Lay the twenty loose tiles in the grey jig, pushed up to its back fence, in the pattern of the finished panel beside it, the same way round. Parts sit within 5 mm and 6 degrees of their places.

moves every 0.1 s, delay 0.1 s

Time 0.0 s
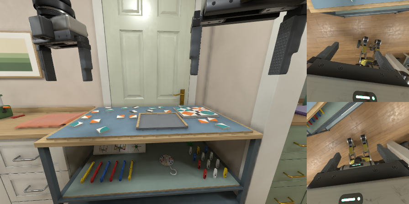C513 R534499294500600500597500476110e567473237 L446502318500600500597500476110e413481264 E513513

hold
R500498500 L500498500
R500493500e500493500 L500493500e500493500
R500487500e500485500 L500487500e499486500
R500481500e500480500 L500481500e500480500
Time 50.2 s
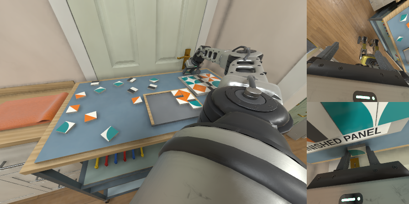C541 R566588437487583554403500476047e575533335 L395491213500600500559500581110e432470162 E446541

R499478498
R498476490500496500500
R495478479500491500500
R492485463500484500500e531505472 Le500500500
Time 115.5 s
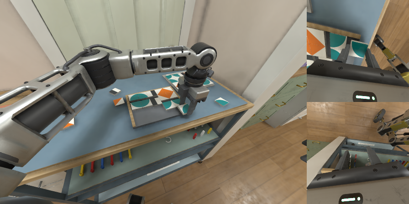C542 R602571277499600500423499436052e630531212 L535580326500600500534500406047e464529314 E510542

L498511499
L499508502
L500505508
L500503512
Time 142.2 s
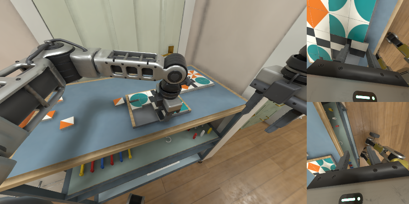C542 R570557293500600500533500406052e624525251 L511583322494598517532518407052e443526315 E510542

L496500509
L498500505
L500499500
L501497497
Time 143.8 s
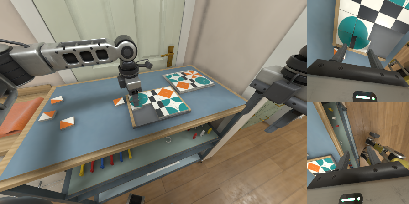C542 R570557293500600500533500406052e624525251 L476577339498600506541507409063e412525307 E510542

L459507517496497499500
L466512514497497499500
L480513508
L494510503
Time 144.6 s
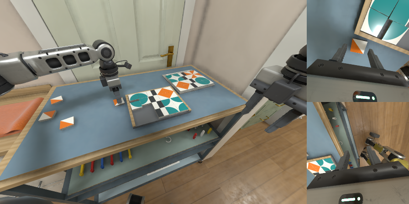C542 R570557293500600500533500406052e624525251 L457582348500600500546500411063e402529301 E510542

hold
L501508499
L501515498
L500516499
L500511500
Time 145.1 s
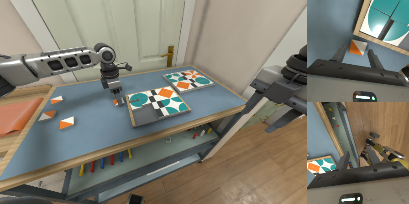C542 R570557293500600500533500406052e624525251 L457585347500600500546500411063e402530301 E510542

L500506500
L500502500
hold
L500500500500500500479
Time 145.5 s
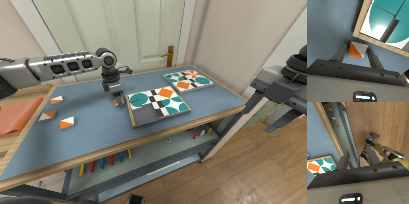C542 R570557293500600500533500406052e624525251 L457589347500600500546500411063e402532301 E510542

hold
hold
hold
L500498500500500500490
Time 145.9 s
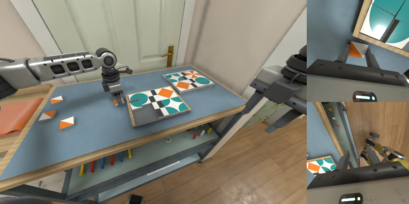C542 R570557293500600500533500406052e624525251 L457589347500600500546500411047e402532301 E510542

L500488500
L501478499
L508476495500501500500e502487501
L517479491500502500500
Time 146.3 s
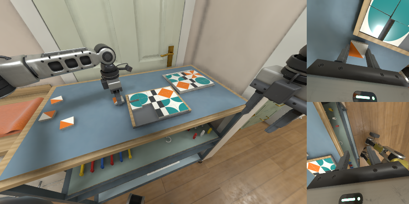C542 R570557293500600500533500406052e624525251 L458584347500600500546500411047e402530301 E510542

L529484485500503500500
L538491480500504500500
L542496477500504500500
L543499476500504500500
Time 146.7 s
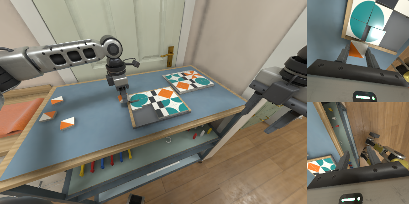C542 R570558293500600500533500406052e624525251 L469578341500600500542500409047e407527304 E510542

L543500476499504500500e526496513
L543500477499504500500e530494513
L540501479500504500500
L534503482500503499500
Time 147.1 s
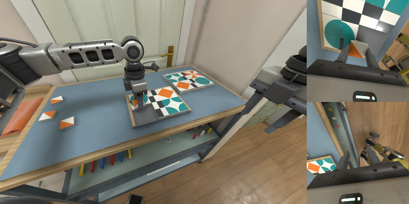C542 R570557293500600500533500406052e624525251 L488577330499600500536500407047e419525310 E510542

L520506489500502499500
L507507496500501500505
L500505500
hold
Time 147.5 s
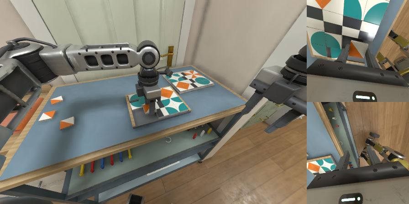C542 R570557293500600500533500406052e624525251 L497579325500600500533500406047e426526313 E510542

hold
L500500500
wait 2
L499506500
L498512500
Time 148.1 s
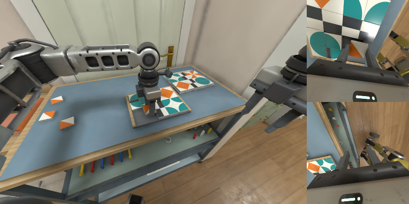C542 R570557293500600500533500406052e624525251 L497580325500600500533500406047e426526313 E510542

L498512501
L499509502
L500505507
L500503510
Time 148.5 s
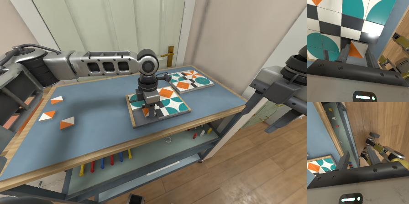C542 R570557293500600500533500406052e624525251 L496585326500600500533500406047e426528313 E510542

L500501508
L500500503500500500510
L500500500500500500505
L500499500
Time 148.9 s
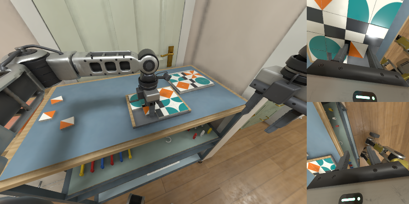C542 R570557293500600500533500406052e624525251 L497585329500600500533500406056e426529313 E510542

L500490500
L498481500500500500511
L487481499
L472486498
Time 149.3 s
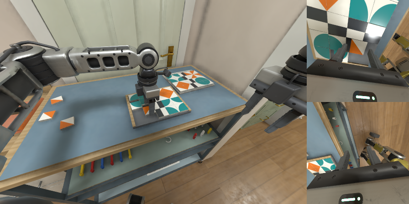C542 R570557293500600500533500406052e624525251 L496580329500600500533500406063e426527313 E510542

L458492498e460497484
L450497498e455499479
L446499497500500500500e454501474
L446500497e457501471
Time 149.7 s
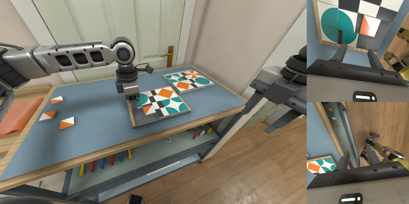C542 R570557293500600500533500406052e624525251 L477577328500600500533500406063e411526306 E510542

L446500497
L446500498
L446500497
L446500497
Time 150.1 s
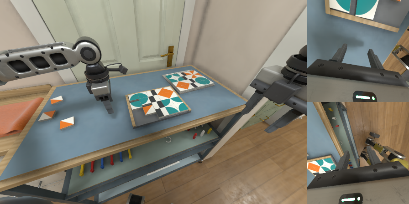C542 R570557293500600500533500406052e624525251 L453577327500600500533500406063e393527293 E510542

L446500497
L446500498
L446500498
L446500498
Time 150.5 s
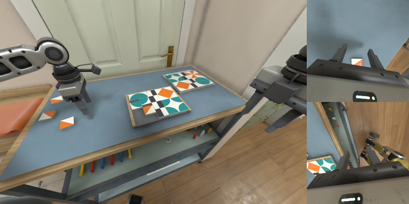C542 R570557293500600500533500406052e624525251 L430577326500600500533500406063e381530276 E510542

L446500497
L447500497500501501500
L447500497
L447501498
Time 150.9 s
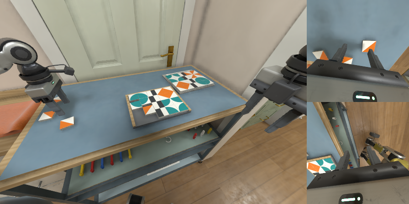C542 R570557293500600500533500406052e624525251 L406577324500600500532500405063e375531262 E510542

L449506498500500500500
L455510498
L472512498
L490512499
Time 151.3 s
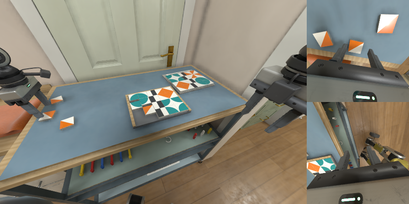C542 R570557293500600500533500406052e624525251 L386580323500600500532500405063e373532253 E510542

L499508501
hold
hold
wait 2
L500508501
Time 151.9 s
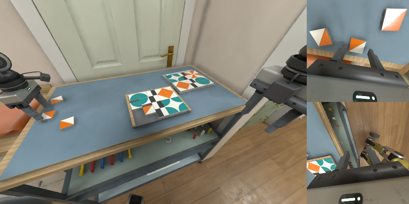C542 R570557293500600500533500406052e624525251 L385582324500600500532500405063e373532252 E510542

L499515502
L499515502
L499511501
L500506500
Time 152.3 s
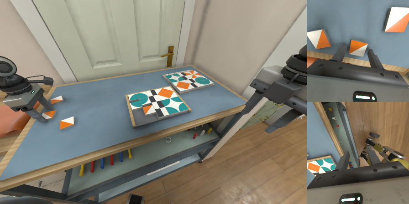C542 R570557293500600500533500406052e624525251 L384587324500600500532500405063e373532253 E510542

L500502499
hold
L500500500
L500500501500500500479
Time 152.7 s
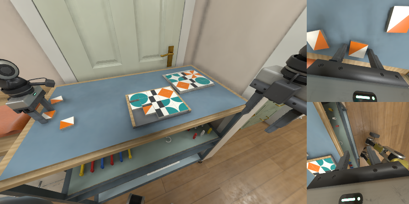C542 R570557293500600500533500406052e624525251 L384589324500600500532500405063e373532253 E510542

hold
L500500500
hold
L500498500500500500490
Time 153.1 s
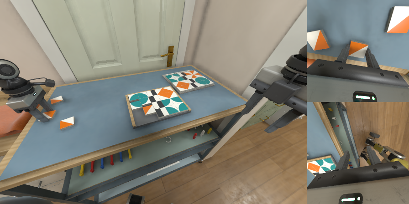C542 R570557293500600500533500406052e624525251 L384589324500600500532500405047e373532253 E510542

L500488500
L502478500
L510475499
L521478498
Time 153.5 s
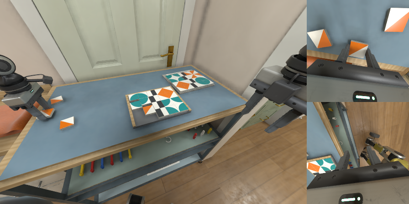C542 R570557293500600500533500406052e624525251 L385584324500600500532500405047e373532253 E510542

L535485497
L546491496
L551496496
L552499496
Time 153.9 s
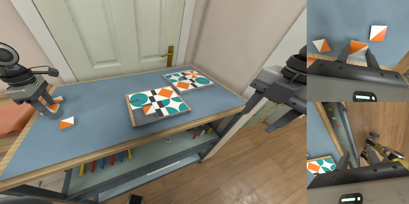C542 R570557293500600500533500406052e624525251 L399577323499600500532501405047e373531256 E510542

L552501496
Re499500500 L552501496e508495526
L551500496e511494529
L551499496e514494531
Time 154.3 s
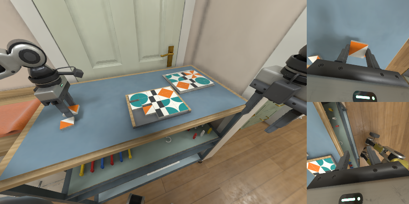C542 R570557293500600500533500406052e624526251 L421577321499600500532500405047e376531266 E510542

L551501495
L552500496
L552500496
L552500496500499499500
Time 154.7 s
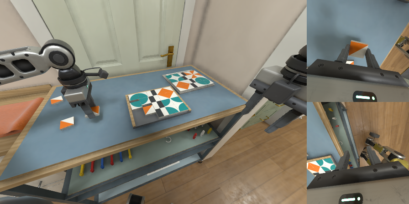C542 R570557293500600500533500406052e624526251 L444577319499600500532500405047e383529280 E510542

L551499496e533494537
L551500495e535492535
L551500496e539492533
L551500496500500500500
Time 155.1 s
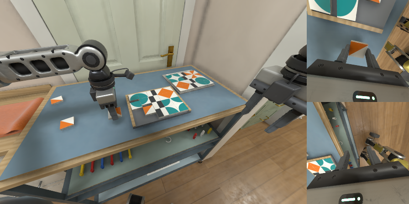C542 R570557293500600500533500406052e624526251 L466577317500600500533500406047e397526297 E510542

L551500496
L551500496
L549501496
L544502496
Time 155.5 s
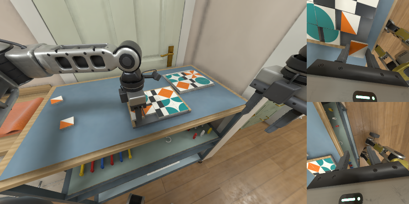C542 R570557293500600500533500406052e624526251 L488577315499600500533500406047e417524309 E510542

L528505498
L511507499500500499505
L501505500
L499502500
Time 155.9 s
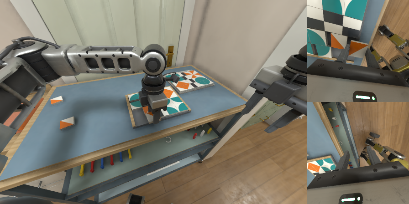C542 R570557293500600500533500406052e624526251 L501579314500600500533500406047e429525313 E510542

hold
hold
L500500500
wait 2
L499507499
L499513498500499501500
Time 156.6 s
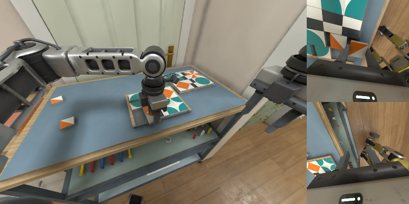C542 R570557293500600500533500406052e624526251 L501579314500600500533500406047e429526313 E510542

L499512500
L500508502
L500505507e500499500
L499503512
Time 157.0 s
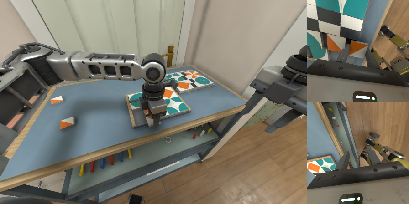C542 R570557293500600500533500406052e624526251 L501584314499600500534500406047e429528314 E510542

L500501509
L500501504501500500510
L500500501500501500505
hold
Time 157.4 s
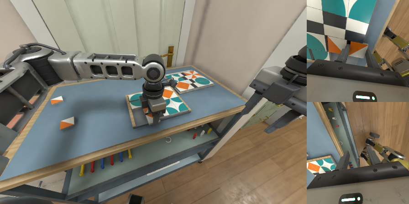C542 R570557293500600500533500406052e624526251 L501585317499600500534501406057e429528314 E510542

L500500500500500500500
L500500500502500500500
L500497500507500502500
L500495500511500504500
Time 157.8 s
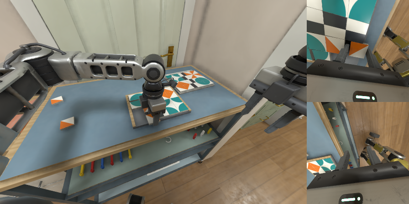C542 R570557293500600500533500406052e624526251 L501585318499600501533501406052e429528314 E510542

L500495501512500504500
L499497503510500504500
L497499508
L496500512
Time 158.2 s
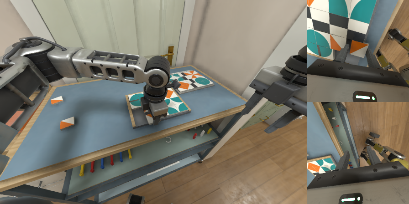C542 R570557293500600500533500406052e624526251 L500584318494598517533518407052e432524314 E510542

L496500510
L498500504
L500500499
L501497497
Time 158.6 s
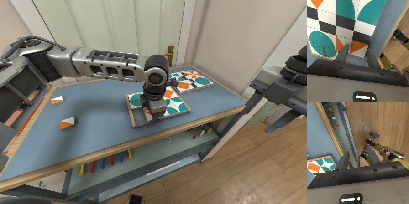C542 R570557293500600500533500406052e624526251 L499583322493598518533519407053e431524314 E510542

L501489497
L498481499500500500511
L486485498500499500500
L470493497499498499500
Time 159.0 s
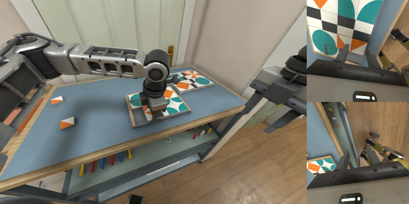C542 R570557293500600500533500406052e624526251 L499579321493598518533519407053e431522313 E510542

L457498497497497499500e457498485
L450499496496496499500
L448500496497496499500
L447500496497497499500
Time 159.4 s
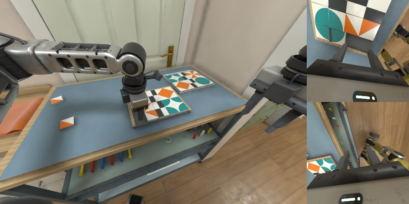C542 R570557293500600500533500406052e624526251 L482577319494599514537516408063e414521307 E510542

L446500495497497499500
L447500495497496499500
L447500496497496499500
L447500496496496499500
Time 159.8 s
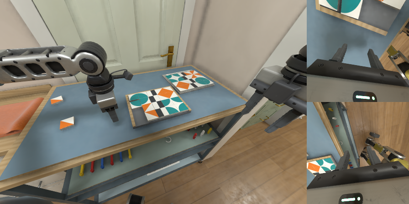C542 R570557293500600500533500406052e624526251 L459577318496599510542511410063e392525292 E510542

L447500495496496499500
L447500496497497499500
L447500496497497499500
L448501496497496499500
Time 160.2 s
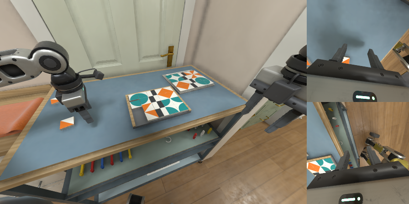C542 R570557293500600500533500406052e624526251 L436577316497600505547505412063e379529272 E510542

L451506496497496499500
L457511496498497499500
L474513498
L491511500
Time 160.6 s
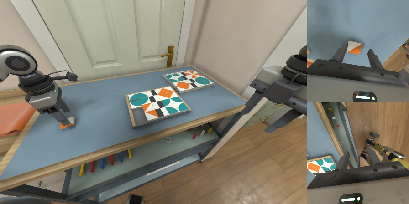C542 R570557293500600500533500406052e624526251 L415579314500600500551500414063e373532255 E510542

L499507501
hold
hold
hold
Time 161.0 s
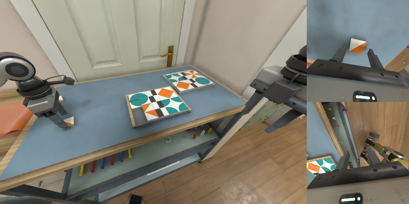C542 R570557293500600500533500406052e624526251 L413582314500600500552500414063e373532254 E510542

hold
L499508501
L499515501499500499500
L499515500
L500511500
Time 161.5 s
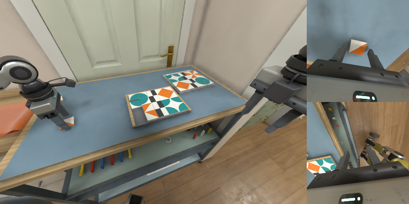C542 R570557293500600500533500406052e624526251 L412586314500600500552500414063e373532254 E510542

L500506500
hold
L500501500
L500500500500500500479
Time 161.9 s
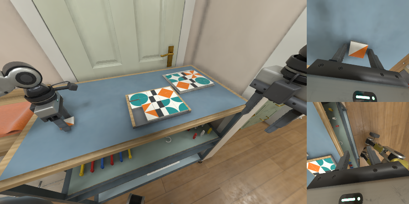C542 R570557293500600500533500406052e624526251 L412589314500600500552499414063e373532254 E510542

L500500500
hold
hold
L500498500500500500490
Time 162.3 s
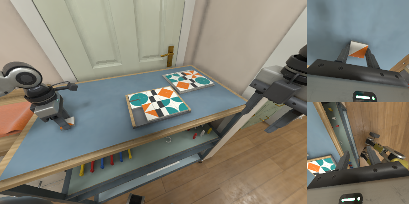C542 R570557293500600500533500406052e624526251 L412589314500600499552499414047e373532254 E510542

L500488500
L501478500
L510475501500501500500
L522478503500502500500
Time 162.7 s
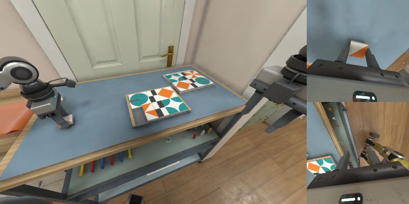C542 R570557293500600500533500406052e624526251 L412584314500600499552499414047e373532254 E510542

L537485504500503500500
L548492505500504500500
L552496505500504500500e516491541
L552499505500504500500e520487543
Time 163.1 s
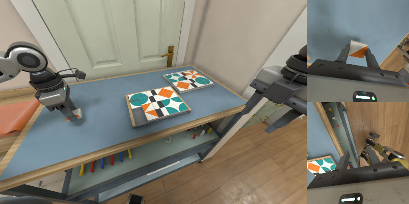C542 R570557293500600500533500406052e624526251 L427577316500600500548500412047e376531266 E510542

L552500505500504500500
L553501505500504500500
L553500506500504499500
L553500506500504499500
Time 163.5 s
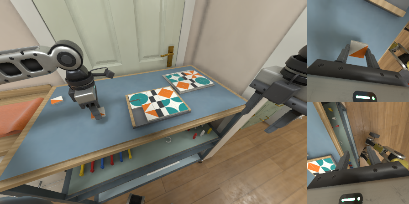C542 R570557293500600500533500406052e624526251 L450577318499600500543500410047e386526285 E510542

L552500505501504499500
L552500505501504500500e540492533
L550501505500504500500
L545502505500504500500
